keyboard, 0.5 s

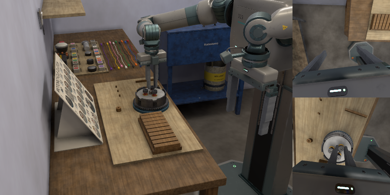R 16 646 1358, 0 100 0, 93 0 37, 23. L 275 472 766, 0 100 0, -41 0 91, 128. Base. Camera 1552, -1 46 89, 100 2 0

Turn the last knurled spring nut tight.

R> r2 w1 q47 z15
